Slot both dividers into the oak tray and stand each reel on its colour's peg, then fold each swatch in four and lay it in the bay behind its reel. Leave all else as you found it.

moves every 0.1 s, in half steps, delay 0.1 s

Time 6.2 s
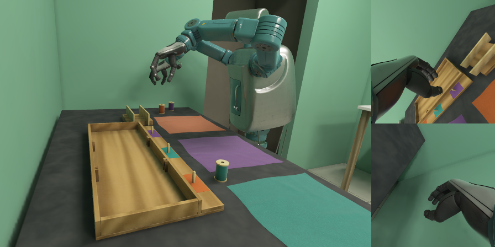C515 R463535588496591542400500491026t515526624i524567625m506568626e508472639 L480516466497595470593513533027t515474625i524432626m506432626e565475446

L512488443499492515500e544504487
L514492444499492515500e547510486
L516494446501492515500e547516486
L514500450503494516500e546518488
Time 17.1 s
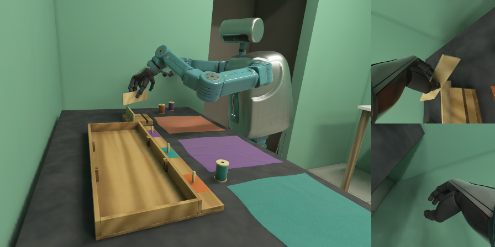C515 R445546592496591542400499491026t515526624i524567625m506568626e499510641 L445542513479591464587500450002t516462625i524445625m507445625e524523471

L485498520500536500500
L485498520502536501500
L485500520502536501500
L485500520500536500500
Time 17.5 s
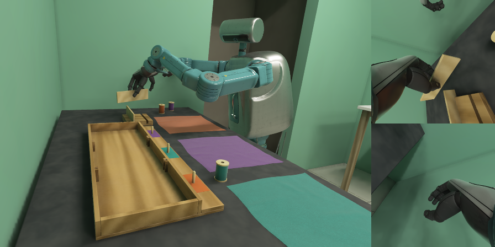C515 R445546592496591542400499491026t515526624i524567625m506568626e499510641 L441542518469591471569501428002t516462625i524445625m507445625e524523471

L483498520499538502500
L484498518499538502500
L486500518500536500500
L485500520500536500500
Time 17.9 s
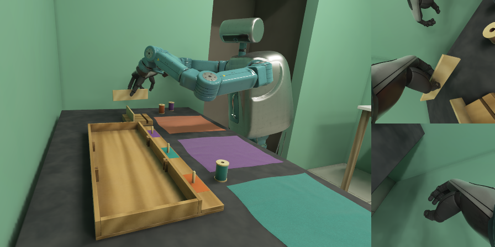C515 R445546592496591542400499491026t515526624i524567625m506568626e499510641 L438542523462590480547500412002t516462625i524445625m507445625e522522474

L483498520500536500500
L484498518500536500500
L484500518500536500500
L486500518500532500500
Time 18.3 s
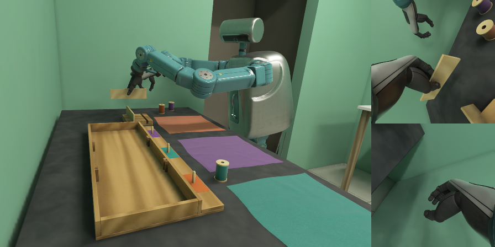C515 R445546592496591542400499491026t515526624i524567625m506568626e499510641 L434542527459591491522501402002t516462625i524445625m507445625e518521480

L490498511499520502500
hold
Lt502491497i499504499
hold
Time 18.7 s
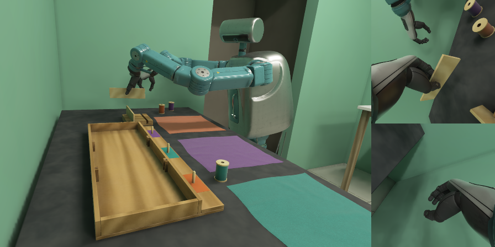C515 R445546592496591542400499491026t515526624i524567625m506568626e499510641 L432542529457590496509500400002t516462625i524445625m507445625e515519485

hold
B500505502
B501514506
B502523510
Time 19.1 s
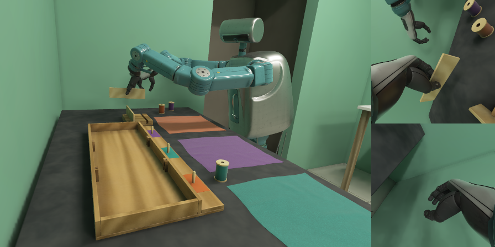C515 R445546590496591542400499491026t515526624i524567625m506568626e499510640 L433542527457590496510500401002t516461624i524444626m507445625e516519484

B502532514
B502541517
B503548520
B503554523
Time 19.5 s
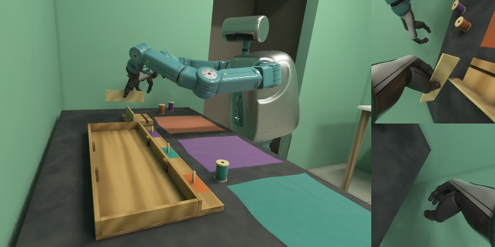C515 R445546567494591542401499486026t515526624i524567625m506568626e497510622 L436542503457590494515500401002t516461624i524444626m507445625e520519467

B503559525
B503562526
B504565527
B504566528
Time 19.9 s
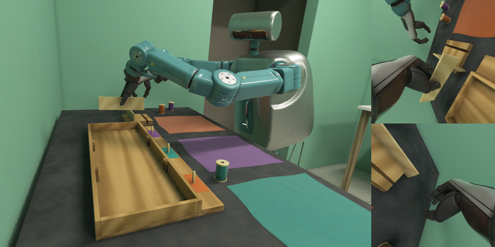C515 R448546526490591541402500478026t515526624i524567625m506568626e495510587 L443542462458590491523500403002t516461624i524444626m507445625e530519434

B503566528
B503565528
B503562526
B503557524
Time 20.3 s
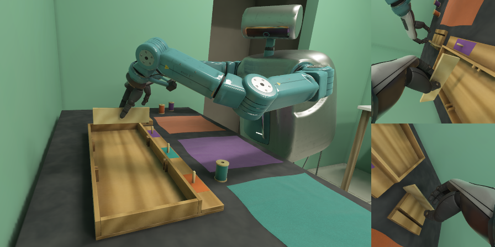C515 R454546482487591540405499470026t515526624i524567625m506568626e496510547 L456542418459590487531500405002t516461624i524444626m507445625e544519397

B503551522
B503545519
B502538516
B502529513
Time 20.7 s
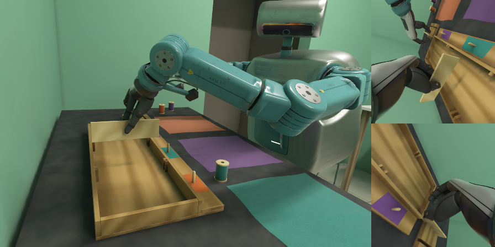C515 R462546450484591539407500464026t515526624i524567625m506568626e500510515 L467542386460590485537501407002t516461624i524444626m507445625e558519370

B502520509
R499500504 Lt500492497i499505498m499503499 B501511504
hold
hold
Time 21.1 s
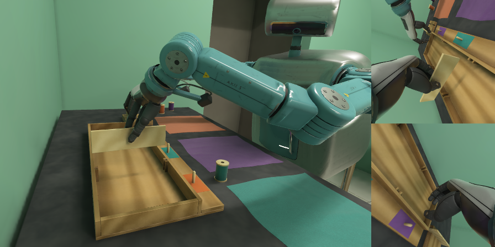C515 R465546439483591539408500462026t515526624i524567625m506568626e502510502 L472542375460590484539501408002t516461624i524445625m507444625e564519358

hold
hold
hold
hold
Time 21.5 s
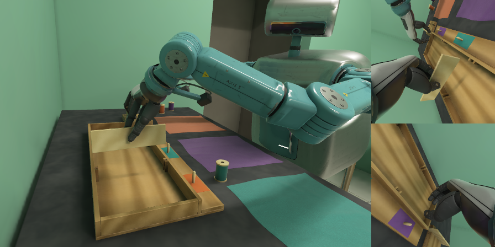C515 R465546440483591539408499462026t515526624i524567625m506568626e502510503 L471542376460590484539500408002t516461624i524445625m506444625e564519359

R487500534
R471500568
R462500591
R460500596
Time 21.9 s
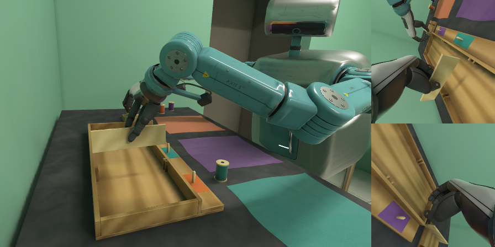C515 R461546449483591539408499462026t515526624i524567625m506568626e500510510 L471542376460590483539500408002t516461624i524445625m506444625e564519359

R459500600e503498594
R460500603e508496591
R460498603e513498588
R459500598501498498500
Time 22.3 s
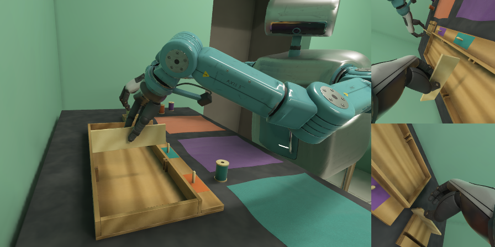C515 R452546471483591539408499462026t515526624i524567625m506568626e501510529 L471542376460590484539500408002t516461624i524445625m506444625e564519359

R462498589
R469500574
R482500542
R492500516
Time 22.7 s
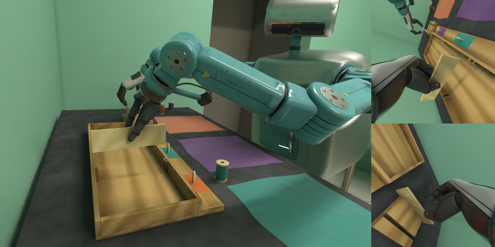C515 R445546488484591539408500461026t515526624i524567625m506568626e505511544 L471542376460590483539500408002t516461624i524445625m506444625e564519358

hold
hold
hold
R501516503
R500534506
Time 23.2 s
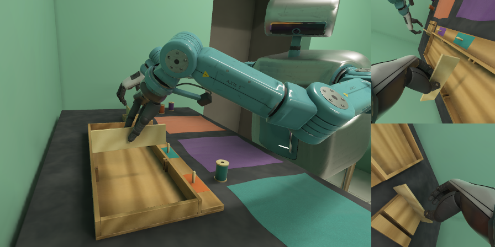C515 R444546489483591539408500461026t515526624i524567625m506568626e505511546 L471542376460590483539500408002t516461624i524445625m506444625e564519358

R500542506
R501542503
R500540500
R500534500
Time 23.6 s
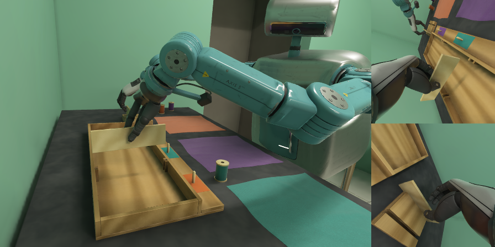C515 R445554490484591539408500461026t515526624i524567625m506568626e506515547 L471542376460590483539500408002t516461624i524445625m506444625e564519358

R501522498e501500503
Re500496500
hold
hold
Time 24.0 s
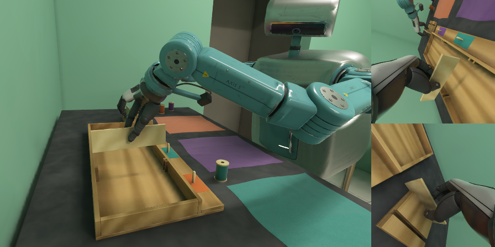C515 R444558490483591539408500461026t515526624i524567625m506568626e506516547 L471542376460590483539500408002t516461624i524445625m506444625e564519359

hold
Rt500504500i500497500m500494499
hold
Ri500497501m500495500
Rt500503500i500497500m500496500
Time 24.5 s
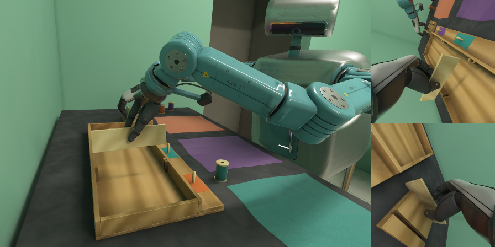C515 R444558490484591539408500461020t515529624i524565625m506563625e506516547 L471542376460590483539500408002t516461624i524445625m506444625e564519359

Rt500503500i500496500m500496500
Rt500503500i500495500m500495500
Rt500503500i500496500m500495500
Rt500503500i500495500m500495500
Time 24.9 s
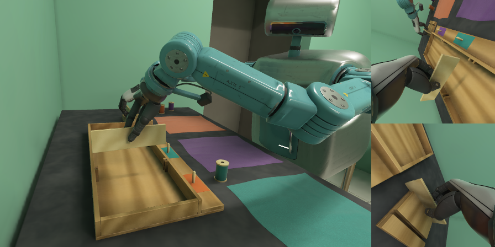C515 R444558490484591539408500461012t515532624i524561625m506558625e506516547 L471542376460590483539500408002t516461624i524445625m506444625e564519359

Rt500503500i500495500m500495500
Rt500503500i500495500m500495500
Rt500499500i500494500m500499500
Rt500501500i500498500m500499499 Lt501492498m500504498
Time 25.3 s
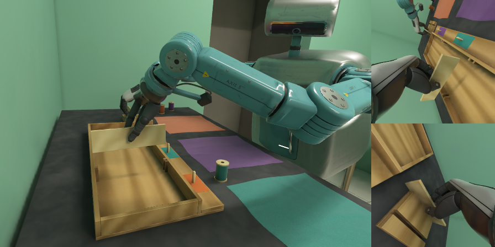C515 R444558490483591539408500461004t516535624i524555626m506553626e506516547 L471542376460590483539500408002t516461624i524445625m506444625e564519359

Rt500506498i499499499m500497498
Rt500509497i499498498m500496498
R500490500 L504506501
R500472500i500497499m499495498 L510520501
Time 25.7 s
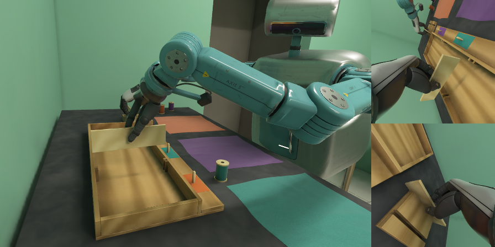C515 R444558490483591539408500461003t515535624i523554625m507553625e506516547 L471542376460590483539500408002t516462625i524445625m506444625e564519359

R501448498 L511522499
R501426496
R503428484500492500500 L502502501
R507456466500478500500
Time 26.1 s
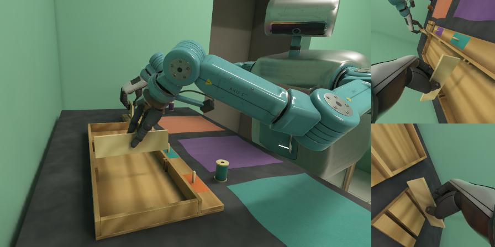C515 R445548490483591539408500461002t515536624i524554625m506552625e506512546 L473545376460590483539500408002t516462625i524445625m507444625e566522357

R510484451500468500500
R511496441500462500500e496494488
R512502439500462500500
R512502439500462500500
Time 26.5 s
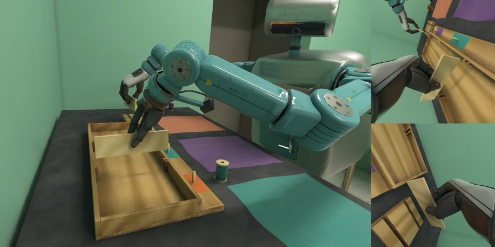C515 R446542480476591534418500442002t515536624i524554625m506552625e504510544 L473545376460590483539500408002t516462625i524445625m507444625e566522357

R512504439500460500500
R512504439500460500500
R511504441500462500500
R511502441498462499500
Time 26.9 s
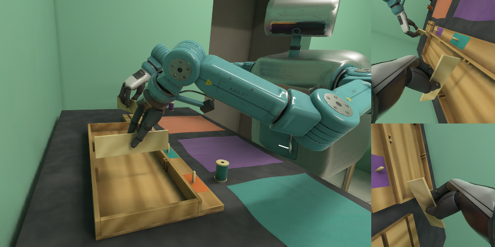C515 R448543466466590526439500421002t515536624i524554625m506552625e503511540 L473545376460590483539500408002t516462625i524445625m507444625e566522357

R511502441498462499500
R511502441500462500500
R512504439500462500500e494498468
R510504438498462499500
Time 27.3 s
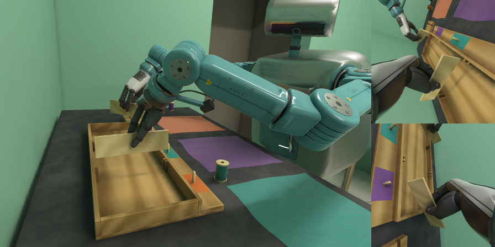C515 R450544453461591516463500407002t515536624i524554625m506552625e502512534 L473545376460590483539500408002t516462625i524445625m507444625e566522357

R509502440498460499500
R511502441500460500500
R511504441499462502500
R509504440499462502500
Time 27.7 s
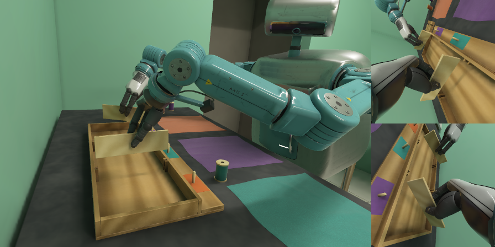C515 R452544439458591504492500400002t515536624i524554625m506552625e500512526 L473545376460590483539500408002t516462625i524445625m507444625e566522357

R509502440500462500500
R509502440500462500500
R509502442500462500500
R507502446500464500500
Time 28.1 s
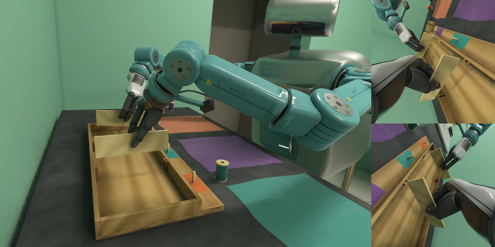C515 R454545425459591491520500402002t515536624i524554625m506552625e500514514 L473545376460590483539500408002t516462625i524445625m507444625e566522357

R507502458499474502500
R505502478499486502500
hold
hold
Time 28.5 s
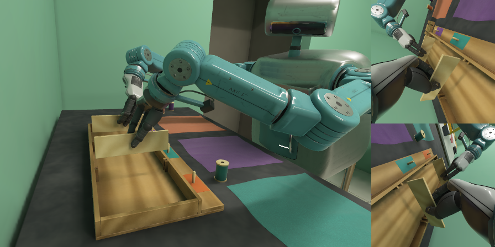C515 R456545416461590483539500408002t515536624i524554625m506552625e502514503 L473545376460590483539500408002t516462625i524445625m507444625e566522357

hold
Rt501506499i499496499
hold
hold
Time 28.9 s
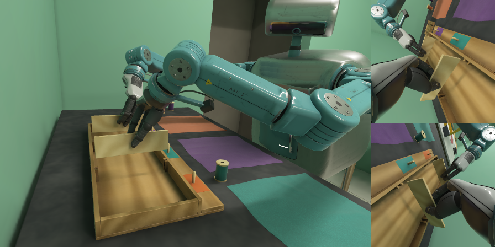C515 R456545416461590483539500408002t516536624i524554625m506552625e502514503 L473545376460590483539500408002t516462625i524445625m507444625e566522357

hold
R501508498500494500500 L500510500
R501516496502490501500 L499518502501500503500
R499520496501488503500 L499522502
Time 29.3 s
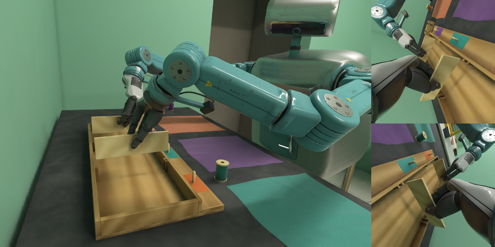C515 R456547416461590482542500409002t516535624i524553625m506552625e502514503 L473547376460590484539500408002t516462625i524445625m507444625e566522357

R501518498499488502500 L500520500501500504500
hold
R500504500 L500504500
R500508500 L500508500
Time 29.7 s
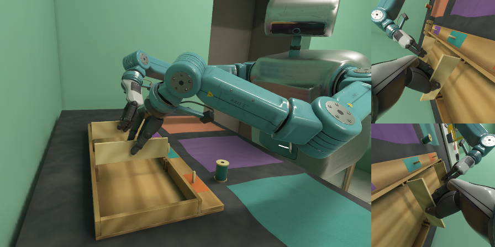C515 R456550416461590480547501412002t516535624i524553625m506552625e502516501 L473550376458589484539502408002t516462625i524445625m507444625e567525356

R500516500502500501500 L500516500
R500520500 L500520500
R500518500 L500518500
R500512500 L500512500
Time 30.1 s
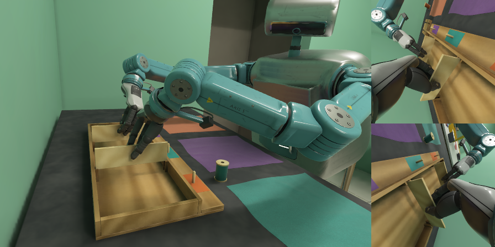C515 R456553416461590481547501412002t516535624i524553625m506552625e502517501 L473553376458589484539502408002t516462625i524445625m507444625e568527357

hold
hold
hold
R500510500t500507498 L500510500
R500520500 L500522500
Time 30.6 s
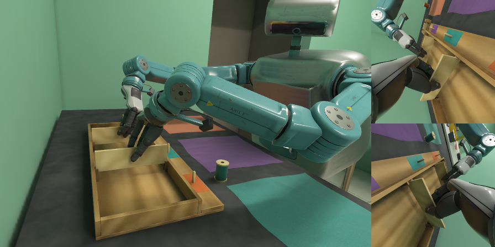C515 R456554416461590481547501412002t516535624i524553625m506552625e503518501 L473554376458589484539502408002t516462625i524445625m507444625e568528357

R501526498502500501500e501504503 L500528500502500501500
R501526498 L502524501
R500514500501500503500 L502514501
L500504500
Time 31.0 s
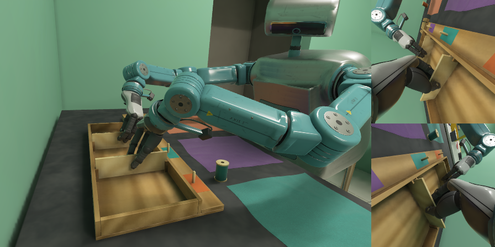C515 R456559415461590481547502412002t516535624i524553625m506552625e503519501 L473559376458589485539503408002t516462625i524445625m507444625e569531357

hold
R500504500
Lt502491497i498505498
Rm500497499
Rt500506498i499498499m500498499 Lt502493498i499504499m500503499
Rt500502500i500499500m500499500 Lt501498500i500501500m500501500
Rt500499500i500501500m500501500 Lt500501500i501500500m500499500
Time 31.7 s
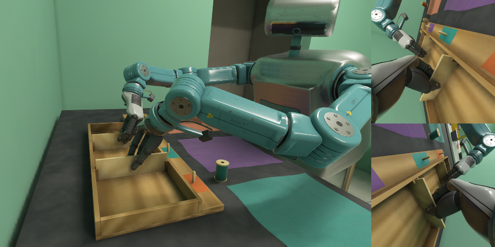C515 R456559415460590481547503412002t515535624i524553625m506552625e503520501 L473560376458589485539503408002t516462625i524445625m507444625e569531357

Rt500499500i500501500m500501500 Lt500501500i501499500m500499500
Rt500498500i500502500m500502500 Lt500502500i500498500m500498500
Rt500498500i500503500m500503500 Lt500502500i500497500m500497500
R500500500t500495500i500507500m500507500 L500500500t500506500i500494500m500494500
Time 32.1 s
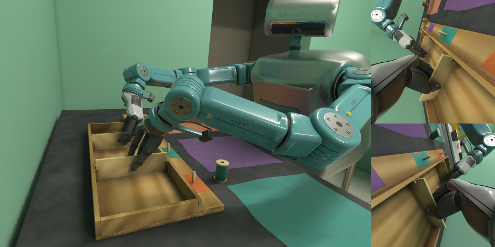C515 R456560415460590482547503412006t515533625i524555626m506554625e503520501 L473560376458589485539503408006t515464625i524443625m507443625e569531357

Rt500494500i500510500m500511500 Lt500508500i500492500m500493500
Rt500496500
Rt500499500 Lm500497500
hold
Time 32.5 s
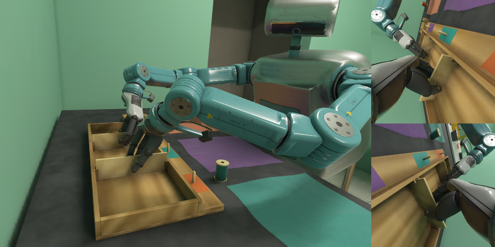C515 R456560415460590481547503412021t515528625i524565625m506564625e503520501 L473560376458589485539503408021t515471625i524435625m507436625e569531357

hold
R500494500 L500494500
R500468500 L500468500
R499438502t500498500i500502500m500502500 L502438501500498500500t500501500i500499500m500498500
R498420512498504499500t500493500i500507500m500508500 L509420505501496498500t500507500i500493500m500493500
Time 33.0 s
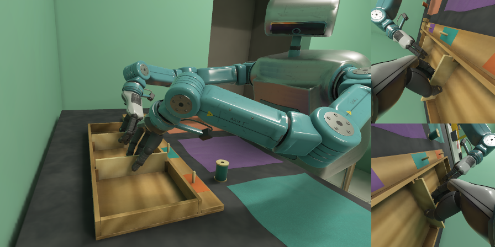C515 R456557415460590481547503412022t515528625i524566626m506565625e502519501 L473557376458589485539503408022t515472625i524435625m507435625e569530357

R495420528499510497500t500488500i500511500m500512500 L514422509503492497500t500512500i500488500m500488500
R488446551497520495500 L520448515508480494500
R481478570496530492500 L528480518511470491500e522496478
R479498582494536492500 L533498521511466491500
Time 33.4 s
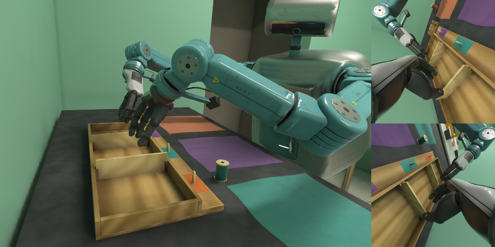C515 R455542421460590483540501409042t515518625i524575626m506576626e501512507 L476542378461591484546504412043t515482625i524424625m507424625e569524355

R480502586494538492500e499504592 L537502523511466491500
R480502588494536492500e505500588 L539504523514466490500
R478502587494536492500e509502581 L539504523514466488500
R478504587494536492500e513504576 L537504523514466490500
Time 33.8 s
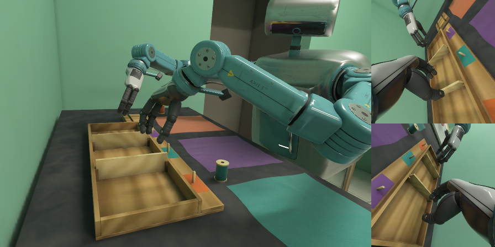C515 R451541440462592490514495401045t515516624i524577626m506577626e501513526 L484542383471594483568508427046t515484625i524423625m507423625e574525350

R480504588494536492500 L537504523512466489500
R480502588494536492500 L539504521512464489500
R478502587494536492500 L539506521514464490500
R478502587494536492500 L537506523514466490500
